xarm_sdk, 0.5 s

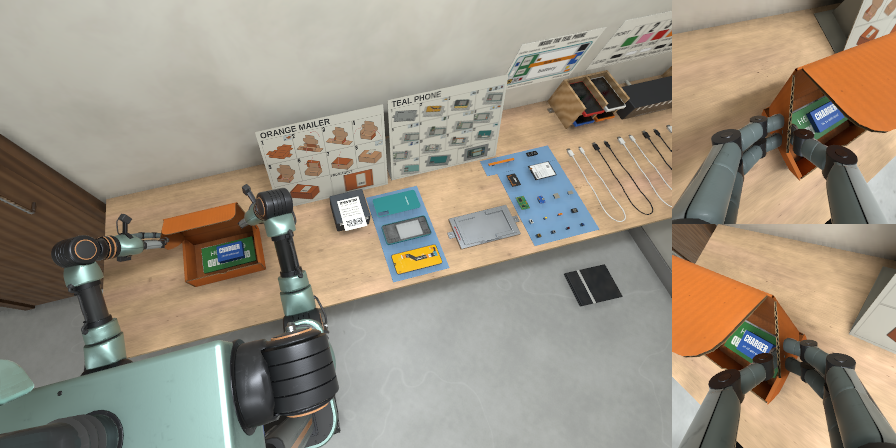R 527 -128 192, 33 43 -84, 51 -83 -23, 0, tips 0 -8 145, 12 6 146, -12 7 146. L 526 139 190, 34 -43 -84, -50 -84 23, 0, tips 0 7 146, 12 -7 146, -12 -8 146. Base. Camera 60 -306 1094, 39 -7 -92, -25 -97 -3
right.set_servo_cartesian([527.0, -127.9, 191.7, -164.7, -29.9, 23.7])
right.set_gripper_position(0)
right.move_thumb(0.0, -8.0, 145.3)
right.move_index(11.5, 6.3, 146.2)
right.move_middle(-11.5, 6.9, 146.4)
left.set_servo_cartesian([526.5, 138.7, 189.5, 164.9, -29.8, -23.2])
left.set_gripper_position(0)
left.move_thumb(0.0, 7.1, 145.6)
left.move_index(11.5, -6.9, 146.1)
left.move_middle(-11.5, -7.9, 146.4)
base.move(0.0, 0.0, 0.0)

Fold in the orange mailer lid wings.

right.set_servo_cartesian([519.6, -105.0, 186.5, -150.2, -32.1, -4.1])
right.move_thumb(0.0, 13.5, 133.2)
right.move_index(11.5, -8.4, 138.6)
right.move_middle(-11.5, -10.9, 138.2)
left.set_servo_cartesian([519.2, 115.1, 184.5, 150.0, -32.3, 4.8])
left.move_thumb(0.0, -15.1, 132.9)
left.move_index(11.5, 8.0, 138.8)
left.move_middle(-11.5, 10.8, 137.8)
base.move(0.0, -0.1, 0.0)
